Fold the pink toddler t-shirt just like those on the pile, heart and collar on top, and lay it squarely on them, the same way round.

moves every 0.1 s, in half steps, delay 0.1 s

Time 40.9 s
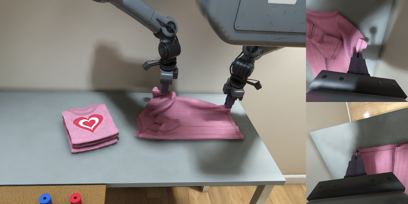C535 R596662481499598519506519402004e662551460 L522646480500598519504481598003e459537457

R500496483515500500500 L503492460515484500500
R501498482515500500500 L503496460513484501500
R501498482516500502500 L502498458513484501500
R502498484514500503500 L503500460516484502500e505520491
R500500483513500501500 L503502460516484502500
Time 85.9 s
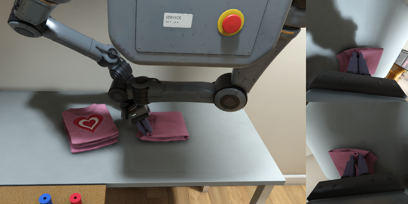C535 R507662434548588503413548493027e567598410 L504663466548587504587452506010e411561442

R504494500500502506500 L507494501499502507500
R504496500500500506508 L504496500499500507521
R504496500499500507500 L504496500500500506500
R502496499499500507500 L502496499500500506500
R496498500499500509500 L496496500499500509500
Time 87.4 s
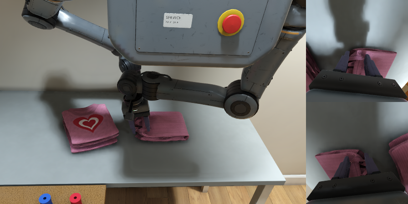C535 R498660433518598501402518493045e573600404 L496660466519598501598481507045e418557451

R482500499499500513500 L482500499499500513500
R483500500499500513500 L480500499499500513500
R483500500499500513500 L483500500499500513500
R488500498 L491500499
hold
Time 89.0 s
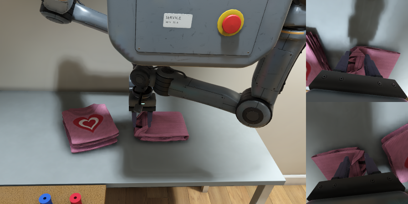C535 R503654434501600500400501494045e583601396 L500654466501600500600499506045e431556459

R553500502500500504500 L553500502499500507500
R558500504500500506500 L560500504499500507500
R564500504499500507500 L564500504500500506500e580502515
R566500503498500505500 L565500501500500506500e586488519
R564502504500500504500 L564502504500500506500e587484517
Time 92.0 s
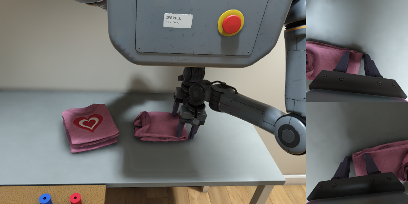C535 R543669437486599500401486494045e595592362 L540669469486599499599514506045e490560455

hold
R498502501 L500502500
R498504501
R500506500 L500502500
R500506500 L500502500
R500506500
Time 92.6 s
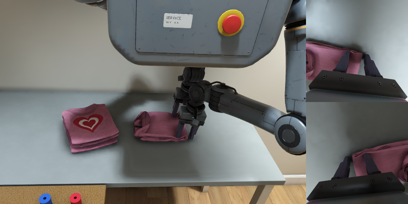C535 R542670437486599500401486494045e595593363 L540669469486599499599514506045e490560455

L500502500
R499504498 L500504500
hold
R500504500
R498504501499500498495 L498500501500500500495
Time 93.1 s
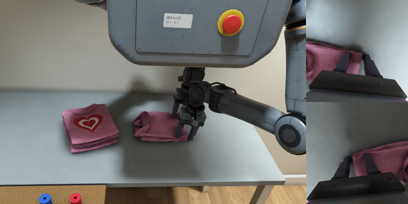C535 R542670437486599500401486494045e595593363 L540670469486599499599514506045e491560455

hold
R495502498500498500491 L496502500500500500491
R493502499 L493502499
R495504498499500498495 L493500499500500500490
R495504498 L496500500
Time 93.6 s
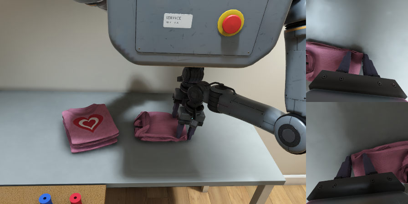C535 R541670437486599500401486493031e596593364 L539670469486599499599514506032e489560456

R497504497500500500495 L494502500500500500495
R494504496498500501500 L493502499
R495504498497500499495 L493502499500500500495
R493506499 L493504499
R495506498500500500495 L494504500500500500495
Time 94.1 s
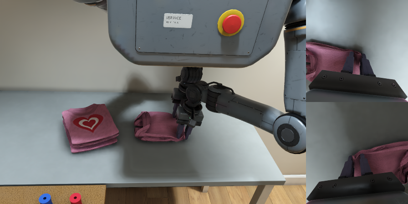C535 R540670437486599499401486493022e595593365 L538670469486599499599514506022e488561456

R494504496 L493502499
R494506496499500498495 L493502499500500500495
R492506497 L491502499
R495506498499500498496 L491504499500500500495
hold
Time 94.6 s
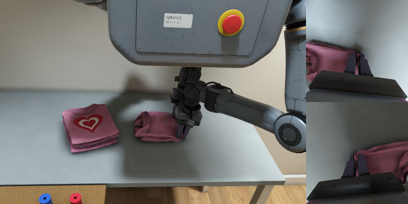C535 R538670437486599500401486493011e597594366 L536670469486599499599514506011e486561457

R497506497498500501495 L496502500500500500494
R496506495498500501495 L496504500500500500494
R498506494
L497504499
hold
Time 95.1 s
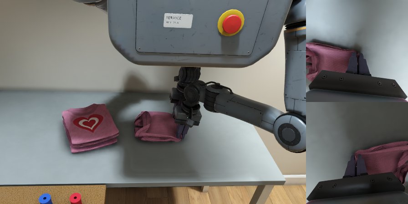C535 R538670437486599500401486493008e596594366 L536669469486599499599514506008e486561457

R498508496
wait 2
R498500494499500498500 L496498500
R496492495498500496500 L494490500501500497500
R494488496498500494500 L492488501500500496500
R494484496498500494500 L492486501500500496500
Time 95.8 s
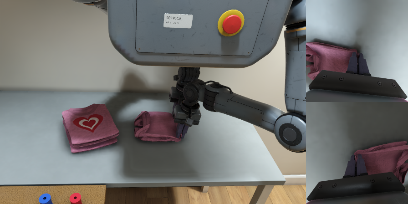C535 R537668436489599499401489493007e597594367 L535667469488599499599512506007e482560459

R496482500500500494500 L494482502502500495500
R494482500500500496500 L494482500500500496500
R494480500500500496500 L492482501500500496500
R494480500498500496500 L492482501500500496500
R492480501498500496500 L493482503500500496500
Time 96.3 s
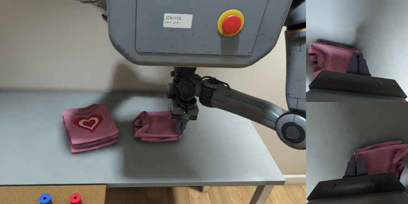C535 R536663437493600499400493493007e600595371 L533663469492600500600507506007e475557462

R489480500500500496500 L492480501500500496500
R489480500500500496500 L490480502500500496500
R490480502500500496500 L490478502500500496500
R487478501500500496500 L487478501500500496500
R487478501500500496500 L486478502500500496500
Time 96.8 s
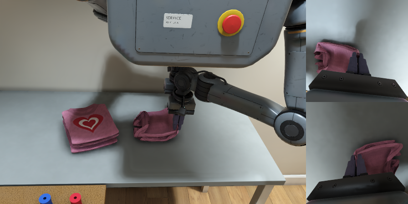C535 R533657437497600500400497493007e601596376 L530657469497600500600503506007e467555465

R487476501500500494500 L486478502500500496500
R487478501 L487478501498500496500
R492488501 L492486501
R497496499
hold
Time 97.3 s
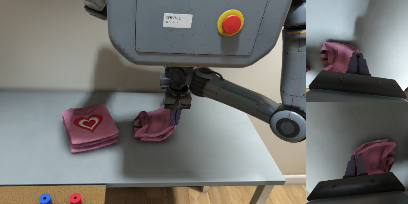C535 R530653437500600500400500493007e600597379 L528652469500600500600500506007e461553466

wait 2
R500500500
R500494500e499492503 L500494500e498490501
R500482500e499480503 L500480500e498478501
R500468500e499468503 L501468502e498466501
R500456500e498462501 L501458502e498460501
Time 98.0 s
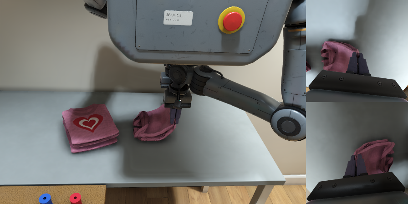C535 R530648437500600500400500493007e600593379 L528648469500600500600500506007e462548466

R500450500e498460501 L500450500e496456502
R500454500e498460501 L500452500e496456502
R500458500e498460501 L500458500e498458501
R500460500e498460501 L500462500e500460500
R500462500e499460503 L501462502e500460500
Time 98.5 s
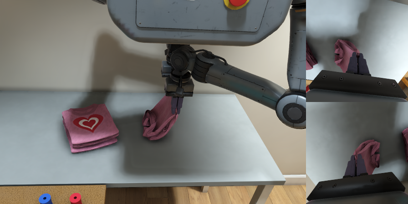C535 R530637437500600500400500493007e600582379 L528637469499600500600501506007e461536467

R500462500e499460503 L501462502e498460501
R500462500e499460503 L500462500e497462499
R500460500e498460501 L500460500e497460499
R500460500e500460500 L500460500e498460501
R500462500e501462502 L500462500e498460501
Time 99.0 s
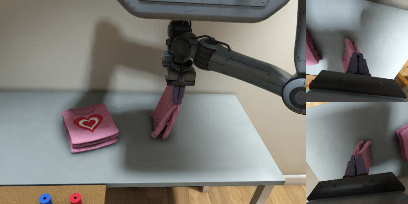C535 R530626437500600500400500493007e600571379 L528625469500600500600501506007e461525467

R502464499e501462502 L500464500e500462500
R502468499499500498500e501462502 L500468500e499464498
R500478500e499464503 L500478500e501470497
R498490501 L500490500
hold
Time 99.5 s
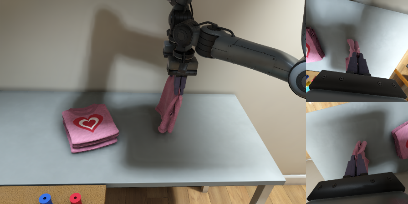C535 R530618437500600499400500493007e599562380 L528617469499600500600501506007e462517466

hold
hold
hold
hold
hold
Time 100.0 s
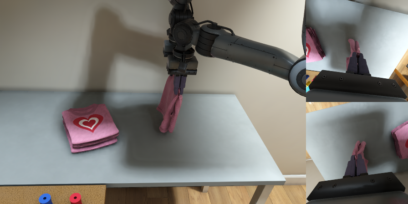C535 R530618437500600499400500493007e599562380 L528617469499600500600501506007e462517466

hold
hold
hold
hold
hold
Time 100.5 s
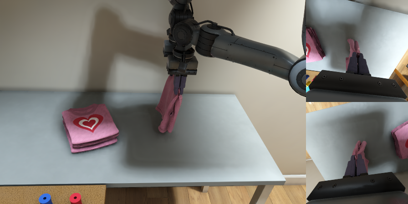C535 R530618437500600499400500493007e599562380 L528617469499600500600501506007e462517466

hold
hold
hold
hold
hold
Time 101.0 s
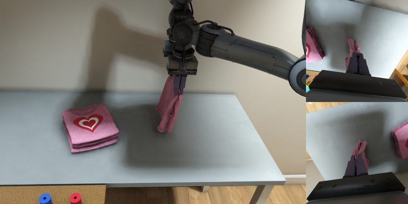C535 R530618437500600499400500493007e599562380 L528617469499600500600501506007e462517466

hold
hold
hold
hold
hold
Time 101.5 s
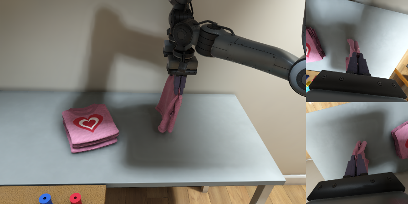C535 R530618437500600499400500493007e599562380 L528617469499600500600501506007e462517466

hold
hold
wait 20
R503500501500494500500 L496500502501492497500
R506498504503488501500 L493502503501484497500
R507498506503484501500 L489502505502482499500
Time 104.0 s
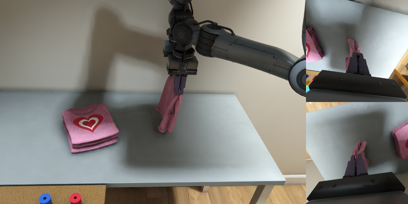C535 R530618437500600500400500490007e600562379 L527617469500600500599500510007e460518466

R510500509500480500500 L488500507500482500500
R508500514499478498500 L484500509499478498500
R507500517499478498500 L483500511499476498500
R508498519500476500500 L481498512500476500500
R511498521502474499500 L481498512500474500500
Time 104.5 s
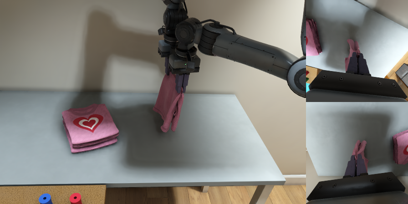C535 R533617442500600500405500468007e597562378 L523617472501600500595499532007e455519465

R508498525501472497500 L479498513502472499500
R507498527501470497500 L478498515502470499500
R506498532502470499500 L476498516499470498500
R507498534500470500500 L478498515501470497500
R505496535499468498500 L477498513502468499500
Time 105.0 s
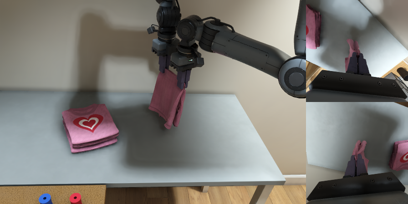C535 R535617450501600501418502443007e592564380 L517617476502600502582497557007e448520464

R505496535501468497500 L479498513502468499500
R507496538503468497500 L480496515501468497500
R505494539502468499500 L479494513501466497500
R503494540502468499500 L477494513502466499500
R501494540504466498500 L481494512502468499500
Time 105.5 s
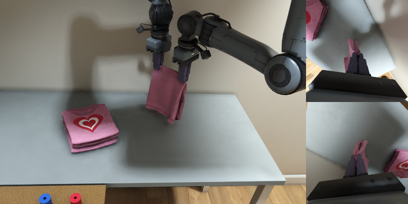C535 R536616460502600503439504421007e586565385 L511616480503600504560495580007e442521462

R502492542504466498500 L483494511502468499500
R501492540502468499500 L482494509502468499500
R501492539501470497500 L483492507502468499500
R499490539504470498500 L486490508502468499500
R499488539504470498500 L486490508504470498500
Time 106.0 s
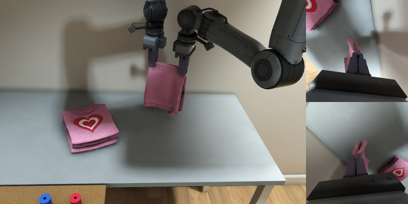C535 R536613471502600506466507406007e580566393 L506614482502600506533493594007e437522460

R498488538504470498500 L487490505504470498500e487496499
R497488536504472498500 L491488504502472499500e492492501
R498488533504474498500 L493486505502474499500e493486505
R497486529504474500500 L493486503504474498500e495480509
R496484528504476500500 L492486501504476500500e497484508
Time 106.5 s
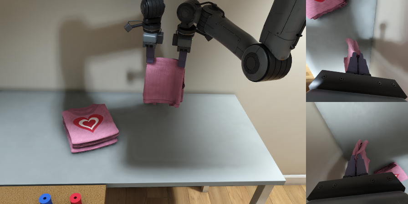C535 R536610481500599510492510401007e576565400 L504610483501599510507490599007e434519461

R496484523504478498500 L496484500504478500500e499482509
R498482520504480498500 L499482498504480500500e501476513
R498480516504482500500 L498480496503482501500e503476514
R498482512504484500500 L500482496503484501500e502482510
R500490506 L499490498e498488505
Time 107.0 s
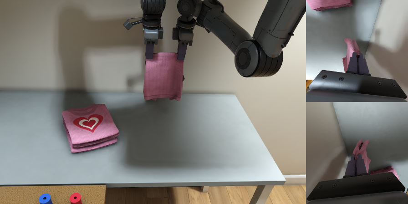C535 R535605486499599514511514402007e573565402 L503605483499599514489486598007e435514464

L499496498
hold
hold
hold
R500498500500498500500 B500500501
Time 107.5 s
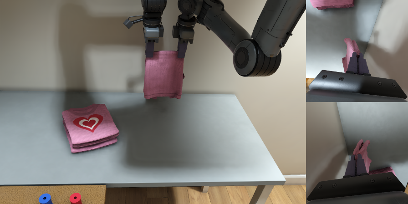C535 R535605486499599514511514402007e573565402 L503605483499599514488486598007e435513464

B500507507
R500500500 B500520518
L494500500500498500500 B500534530
B500546541
B499554548
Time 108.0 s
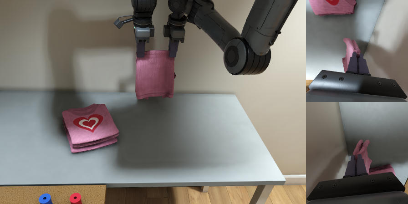C535 R518605486497599514519514403007e557565406 L486605481498599514481486597007e415513455

B499559552
B499560553
B499556551
B499550545
B499540536
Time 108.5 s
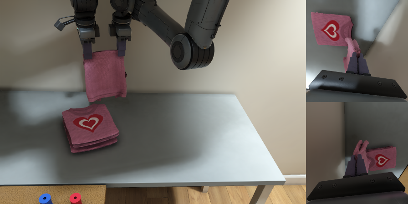C535 R466605479495599513537514408007e521565408 L435605467495599513462486591007e372513429

B500528525
B500514513
hold
hold
hold
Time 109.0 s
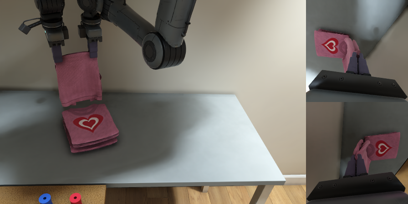C535 R450605475494599513543514411007e512565408 L420605461494599513456486589007e362513421

hold
hold
hold
hold
hold
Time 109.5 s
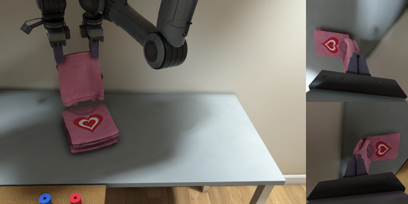C535 R450605475494599513543514411007e512565408 L421605461494599513456486589007e362513422

hold
hold
hold
hold
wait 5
R492504512 L493504509e500488506
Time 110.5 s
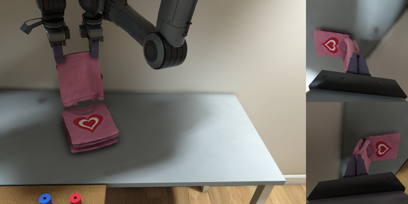C535 R450605475494599513543514411007e512565408 L420605461494599513456486589007e362513421

R485510521500498500500 L487510521
R485512526 L486510523500498500500
R489514520 L490514517
R491514515500498500500 L492516512
R493516509 L494516507
